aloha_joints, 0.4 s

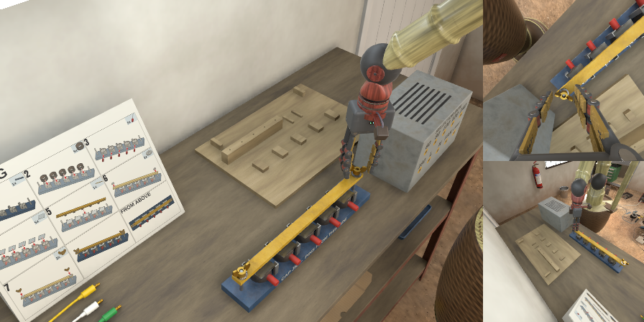R joints -25 -6 36 109 0 41 55, 422 185 952, 0 0 -100, 50 87 0, 48. Torso joints 190. Base. Camera -99 910 1740, 60 -44 -67, -59 -81 0
[-0.442, -0.098, 0.624, 1.901, -0.003, 0.709, 0.968, 0.37, 0.190, 0.000, 0.000, 0.000]

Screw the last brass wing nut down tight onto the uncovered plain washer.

[-0.441, -0.096, 0.621, 1.900, -0.001, 0.711, 0.060, 0.37, 0.190, 0.000, 0.000, 0.000]
